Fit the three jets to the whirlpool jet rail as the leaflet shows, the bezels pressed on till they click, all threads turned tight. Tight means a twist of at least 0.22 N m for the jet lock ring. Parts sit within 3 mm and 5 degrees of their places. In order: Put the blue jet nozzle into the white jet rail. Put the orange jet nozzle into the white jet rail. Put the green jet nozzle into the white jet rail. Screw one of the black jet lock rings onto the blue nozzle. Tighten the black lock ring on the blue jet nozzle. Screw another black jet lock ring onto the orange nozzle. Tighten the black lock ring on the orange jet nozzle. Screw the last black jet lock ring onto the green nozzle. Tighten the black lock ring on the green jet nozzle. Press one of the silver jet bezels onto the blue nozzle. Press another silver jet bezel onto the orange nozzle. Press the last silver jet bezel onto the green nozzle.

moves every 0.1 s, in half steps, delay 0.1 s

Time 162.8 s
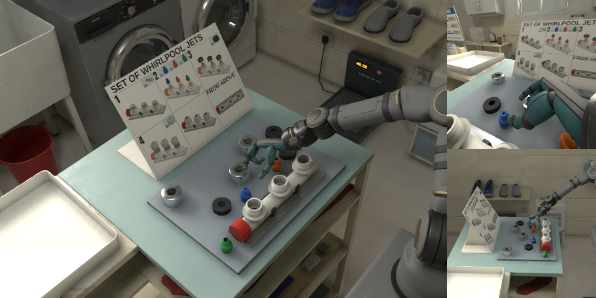C544 R502732462453572448426500567024t512514605i513564605m505536563e603662435

hold
hold
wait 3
R492514489t500504500i500498500
R484528479t500506500i500495500
R477540472
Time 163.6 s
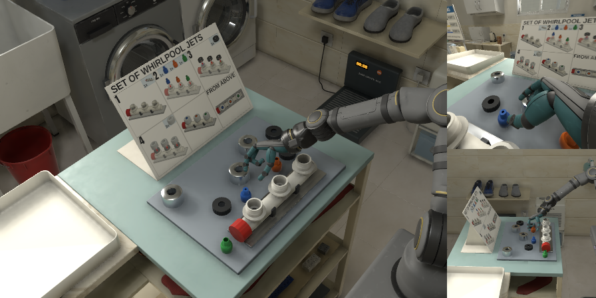C544 R502734462453572448426500567022t512516605i513564605m505536563e603663436

R477540472t500505500i500496500
R479536475t500504500i500496500
R482530479t500504500i500496500
R487520484t500504500i500496500
R492510491502500500500t500504500i500496500
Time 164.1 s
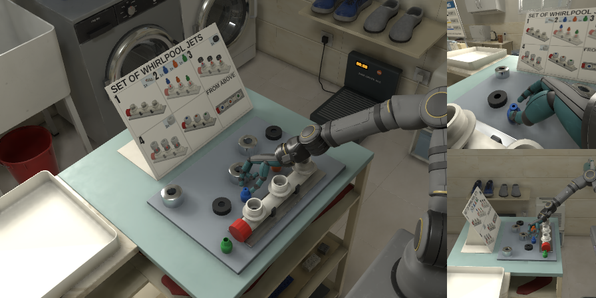C544 R498741457453572448426500567011t513523605i513557605m505536563e602667439

R498504498t500504500i500495500
Rt500505500i500495500
Rt500505500i500495500
Rt500502499i500498499
Rt501505498i501495498m500500498
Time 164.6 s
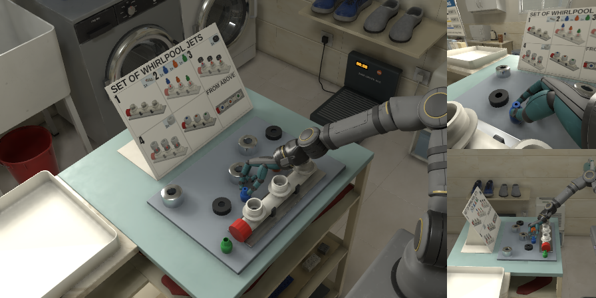C544 R497742456454572449426500567005t513527605i513553606m505536563e601668440

R500496500t501507498i501493498m500500497
R500470500
R500438498t500507498m500500497
R502404489
R506384475500498500500m500500497
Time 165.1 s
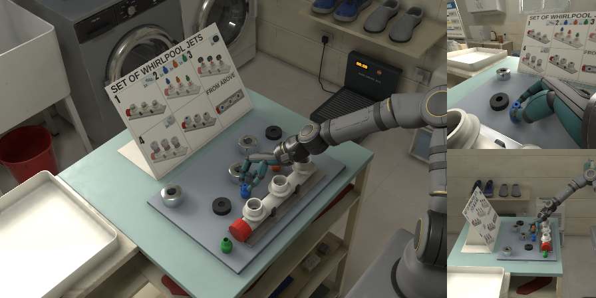C544 R497737456453572449426500567004t513528604i513552605m505537559e601666438

R510386445500492500500
R516400420500484500500
R519426403498478500500t501506498m500500498
R521450403498476500500
R516482422
